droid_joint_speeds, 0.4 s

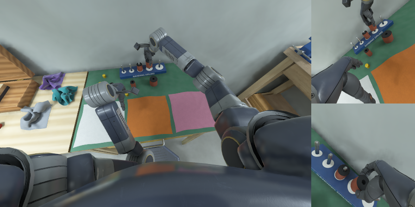R joints 8 71 -60 47 45 -63 22, 706 -48 910, -1 3 -100, 98 22 -1, 38, tips 14 17 124, 23 70 126, 6 71 125, -10 43 56, -22 42 51. L joints -75 34 65 127 -32 -98 -14, 411 117 925, 0 0 -100, -100 0 0, 96, tips 15 12 123, 21 -106 124, 4 -106 125, -13 -107 122, -28 -104 102. Torso joints 551. Base. Head -8 61. Camera 99 -10 1394, 48 -7 -87, -14 -99 0

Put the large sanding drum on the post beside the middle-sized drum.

[-0.02, -0.06, -0.01, -0.05, -0.03, 0.08, -0.01, 0.76, 0.000, 0.000, 0.000, 0.000, 0.000, 0.000, 0.000, 0.000, 0.000, 0.000, 0.000, 0.000, 0.000, 0.000, 0.000, 0.00, 0.00, 0.00, 0.00, 0.00, 0.00, 0.00, 0.00, 0.000, 0.000, 0.000, 0.000, 0.000, 0.000, 0.000, 0.000, 0.000, 0.000, 0.000, 0.000, 0.000, 0.000, 0.000, 0.000, 0.000, 0.000, 0.000, 0.00, 0.00]
